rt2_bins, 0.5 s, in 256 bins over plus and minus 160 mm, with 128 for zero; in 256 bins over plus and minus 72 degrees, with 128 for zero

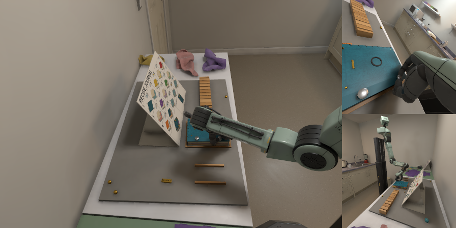R 426 -305 45, -2 -2 -100, -73 -68 3, 4, tips 22 39 128, 24 70 130, 8 54 76, -13 52 68. Base. Camera 499 372 817, 15 -73 -67, -99 -12 -8

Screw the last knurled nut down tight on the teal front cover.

0 128 128 128 128 128 128 222 127 120 129 126 137 129 128 128 132 128 127 131 128 128 128
